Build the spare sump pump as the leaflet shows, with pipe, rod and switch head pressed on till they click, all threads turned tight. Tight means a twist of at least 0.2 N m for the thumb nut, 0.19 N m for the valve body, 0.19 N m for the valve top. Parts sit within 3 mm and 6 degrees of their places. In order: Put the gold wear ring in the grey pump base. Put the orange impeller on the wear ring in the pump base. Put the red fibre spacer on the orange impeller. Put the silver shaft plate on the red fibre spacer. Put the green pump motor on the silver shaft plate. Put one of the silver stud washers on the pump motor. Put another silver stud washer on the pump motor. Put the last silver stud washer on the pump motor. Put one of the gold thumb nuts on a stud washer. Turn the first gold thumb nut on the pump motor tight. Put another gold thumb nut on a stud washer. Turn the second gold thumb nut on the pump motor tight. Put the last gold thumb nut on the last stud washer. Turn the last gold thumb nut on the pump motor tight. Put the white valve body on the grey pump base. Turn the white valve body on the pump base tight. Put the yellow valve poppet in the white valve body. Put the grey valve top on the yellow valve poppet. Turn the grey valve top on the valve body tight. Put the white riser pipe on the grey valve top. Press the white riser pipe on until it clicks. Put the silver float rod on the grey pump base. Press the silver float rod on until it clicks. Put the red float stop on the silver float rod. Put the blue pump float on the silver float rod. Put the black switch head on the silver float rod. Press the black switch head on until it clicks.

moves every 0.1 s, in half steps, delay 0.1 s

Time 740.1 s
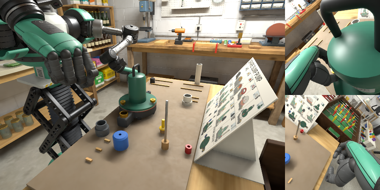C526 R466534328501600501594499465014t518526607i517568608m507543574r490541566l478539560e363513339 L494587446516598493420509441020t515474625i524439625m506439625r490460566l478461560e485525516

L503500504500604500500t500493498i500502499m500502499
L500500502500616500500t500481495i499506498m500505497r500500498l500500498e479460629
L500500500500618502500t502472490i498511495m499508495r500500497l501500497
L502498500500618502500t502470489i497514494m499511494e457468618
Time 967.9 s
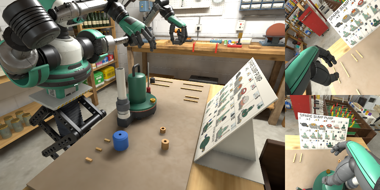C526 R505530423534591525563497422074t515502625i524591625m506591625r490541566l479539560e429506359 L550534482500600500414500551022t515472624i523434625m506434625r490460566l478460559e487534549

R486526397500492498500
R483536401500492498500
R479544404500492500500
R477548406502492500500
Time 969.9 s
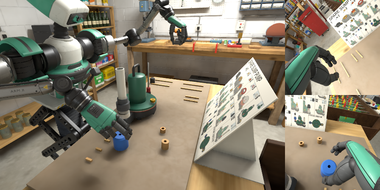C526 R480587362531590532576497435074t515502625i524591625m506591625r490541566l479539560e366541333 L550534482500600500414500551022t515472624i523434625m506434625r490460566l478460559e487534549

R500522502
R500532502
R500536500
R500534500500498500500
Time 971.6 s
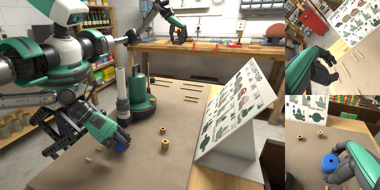C526 R480597362530590532576497435053t515511625i524578625m506579625r490541566l479539560e367543333 L550534482500600500414500551022t515472624i523434625m506434625r490460566l478460559e487534549

Rt500504500i500495500m500495500
Rt500499500i500501500m500495500
Rm500495500
Rt500505500i499498500m500498500
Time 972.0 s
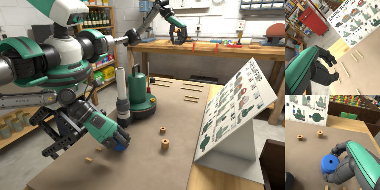C526 R480597362530590532576497435051t515510625i524577625m506575626r490541566l479539560e367543333 L550534482500600500414500551022t515472624i523434625m506434625r490460566l478460559e487534549

Rt501515498i499493499m500496498r500500498l500501498
Rt501524496i499489498m500493497r500500497l501500497
Rt501523496i499489498m500490497l501500497
Rt501523496i499487498m500488497r500500497l501501497
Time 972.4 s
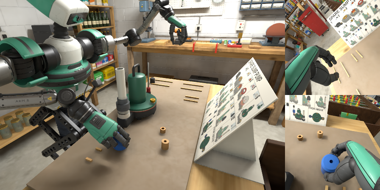C526 R480597362530590532576497435046t515514624i524575625m506575625r490540563l479539557e367543333 L550534482500600500414500551022t515472624i523434625m506434625r490460566l478460559e487534549

Rr500500497l501500498
Rl500500498
Rr500500497l500500498
hold
R500496500t502523496r500501497l500501498
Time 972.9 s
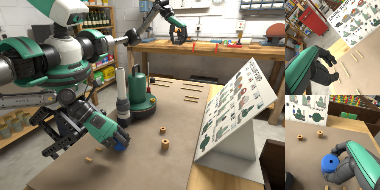C526 R480597362530590532576497435046t515513624i524575625m507575625r490540559l479540554e367543333 L550534482500600500414500551022t515472624i523434625m506434625r490460566l478460559e487534549

R500486500
R502470500
R507446503500502500500r499501498l500501499
R515426508
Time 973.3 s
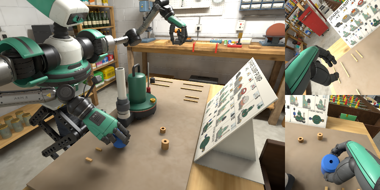C526 R481590363531590532576497435046t515513624i524575625m507575625r490541557l479541552e367542333 L550534482500600500414500551022t515472624i523434625m506434625r490460566l478460559e487534549

R529416518500504500500e539480492
R543416530e563476490
R553420544500504500500
R555430556500506500500
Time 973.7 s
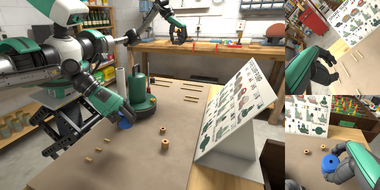C526 R489572369531590532574498433046t515513624i524575625m507575625r490542556l478541551e379538331 L550534482500600500414500551022t515472624i523434625m506434625r490460566l478460559e487534549

R553436567500506500500
R550442573500506500500
R547446580500506500500e598468519
R543450584500506498500e595464528
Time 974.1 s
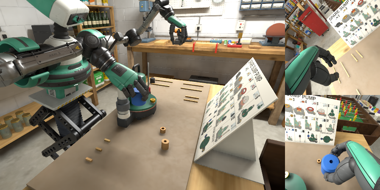C526 R500560385533590530571498429046t515513624i524575625m507575625r490542556l478541551e401532334 L550534482500600500414500551022t515472624i523434625m506434625r490460566l478460559e487534549

R538454587500506498500e593460538
R534458590500506500500
R533456592500506500500
R527462595500506500500
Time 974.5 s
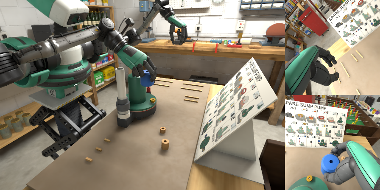C526 R507550405534590529567498426046t515513624i524575625m507575625r490542556l478541551e421524344 L550534482500600500414500551022t515472624i523434625m506434625r490460566l478460559e487534549

R523462596500506498500e573460566
R519464598500506498500
R515466599500506500500
R510468602500506500500
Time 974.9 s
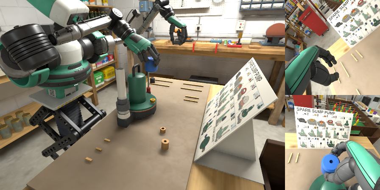C526 R511543426536590527564498423046t515513624i524575625m507575625r490542556l478541551e436516360 L550534482500600500414500551022t515472624i523434625m506434625r490460566l478460559e487534549

R504474603500508500500e548466588
R498478602500508500500
R491488599502508498500e528464589
R486502589502508498500e514462579
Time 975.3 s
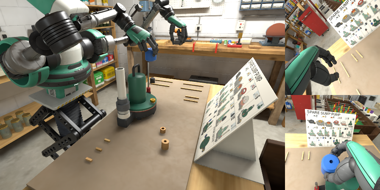C526 R511538448537590525559498419046t515513624i524575625m507575625r490542556l478541551e444509379 L550534482500600500414500551022t515472624i523434625m506434625r490460566l478460559e487534549

R485514559500506500500e504470554
R490520528500504500500e496476529
R495514507e495486509
Re498496500
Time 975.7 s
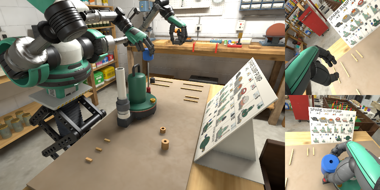C526 R508542457538589523556498417046t515513624i524575625m507575625r490542556l478541551e444504387 L550534482500600500414500551022t515472624i523434625m506434625r490460566l478460559e487534549

hold
hold
R502504498e498498498
R501510496500500502500e494490501
